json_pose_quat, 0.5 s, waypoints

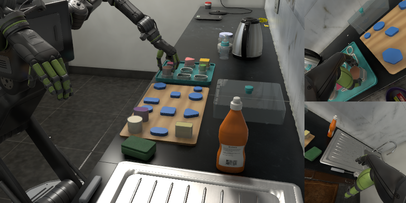R 451 -329 291, 0 0 -100, 100 0 0, 96, tips 15 -12 123, 21 106 124, 4 106 125, -13 107 122, -28 104 102. L 331 497 51, 0 1 -100, -97 -25 0, 40, tips 15 -19 124, 24 -73 125, 6 -75 126, -10 -43 56, -22 -41 51. Base. Camera 1033 -844 602, -46 78 -43, 87 50 -1
{"right": {"position": [0.451, -0.329, 0.291], "rotation": [0.001, -0.707, -0.707, 0.000], "gripper": 0.096, "thumb": [0.015, -0.012, 0.123], "index": [0.021, 0.106, 0.124], "middle": [0.004, 0.106, 0.125], "ring": [-0.013, 0.107, 0.122], "little": [-0.028, 0.104, 0.102]}, "left": {"position": [0.331, 0.497, 0.051], "rotation": [0.002, -0.790, 0.614, 0.002], "gripper": 0.040, "thumb": [0.015, -0.019, 0.124], "index": [0.024, -0.073, 0.125], "middle": [0.006, -0.075, 0.126], "ring": [-0.010, -0.043, 0.056], "little": [-0.022, -0.041, 0.051]}, "base": [0.000, 0.000, 0.000]}

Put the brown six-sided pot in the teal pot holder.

{"left": {"position": [0.331, 0.497, 0.049], "gripper": 0.051, "thumb": [0.015, -0.013, 0.124], "index": [0.024, -0.078, 0.125], "middle": [0.006, -0.079, 0.126], "ring": [-0.010, -0.042, 0.056], "little": [-0.021, -0.041, 0.051]}}
